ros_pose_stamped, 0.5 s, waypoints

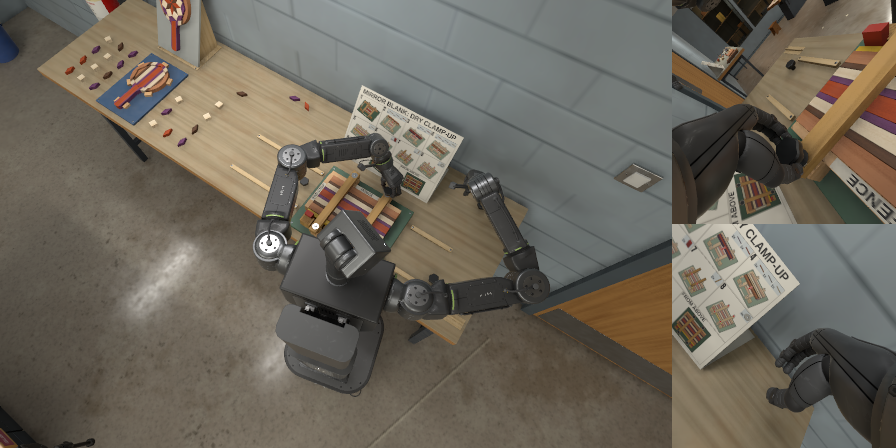R 523 -290 231, -1 0 -100, 100 0 -1, 27, tips 12 20 104, 20 59 105, 5 59 105, -8 34 56, -18 33 50. L 495 -41 109, 0 0 -100, 45 89 0, 29, tips 14 -19 104, 20 -61 105, 5 -60 105, -9 -36 47, -18 -35 42. Base. Camera -200 -88 1355, 37 14 -92, 34 -94 0
right_pose: {position: {x: 0.5233, y: -0.2901, z: 0.2308}, orientation: {x: -0.707, y: -0.707, z: 0.002, w: 0.003}}
right_gripper: {position: 0.0267}
right_thumb: {thumb_x: 0.0125, thumb_y: 0.0197, thumb_z: 0.1039}
right_index: {index_x: 0.0200, index_y: 0.0588, index_z: 0.1055}
right_middle: {middle_x: 0.0050, middle_y: 0.0592, middle_z: 0.1052}
right_ring: {ring_x: -0.0081, ring_y: 0.0341, ring_z: 0.0558}
right_little: {little_x: -0.0178, little_y: 0.0325, little_z: 0.0498}
left_pose: {position: {x: 0.4952, y: -0.0415, z: 0.1092}, orientation: {x: 0.233, y: 0.973, z: 0.000, w: 0.001}}
left_gripper: {position: 0.0289}
left_thumb: {thumb_x: 0.0141, thumb_y: -0.0193, thumb_z: 0.1041}
left_index: {index_x: 0.0197, index_y: -0.0613, index_z: 0.1051}
left_middle: {middle_x: 0.0054, middle_y: -0.0602, middle_z: 0.1048}
left_ring: {ring_x: -0.0086, ring_y: -0.0359, ring_z: 0.0467}
left_little: {little_x: -0.0183, little_y: -0.0350, little_z: 0.0424}
base: {forward: 0.0000, left: 0.0000, turn_left: 0.000}

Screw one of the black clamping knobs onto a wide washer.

right_pose: {position: {x: 0.5234, y: -0.2903, z: 0.2306}, orientation: {x: -0.707, y: -0.707, z: 0.002, w: 0.003}}
right_gripper: {position: 0.0264}
right_thumb: {thumb_x: 0.0126, thumb_y: 0.0198, thumb_z: 0.1040}
right_ring: {ring_x: -0.0081, ring_y: 0.0342, ring_z: 0.0559}
right_little: {little_x: -0.0176, little_y: 0.0325, little_z: 0.0498}
left_pose: {position: {x: 0.4944, y: -0.0428, z: 0.1142}, orientation: {x: 0.374, y: 0.928, z: -0.008, w: -0.001}}
left_gripper: {position: 0.0140}
left_thumb: {thumb_x: 0.0135, thumb_y: -0.0336, thumb_z: 0.1005}
left_index: {index_x: 0.0188, index_y: -0.0525, index_z: 0.1038}
left_middle: {middle_x: 0.0052, middle_y: -0.0530, middle_z: 0.1031}
left_ring: {ring_x: -0.0087, ring_y: -0.0361, ring_z: 0.0464}
left_little: {little_x: -0.0177, little_y: -0.0342, little_z: 0.0432}
base: {forward: 0.0001, left: 0.0001, turn_left: 0.000}
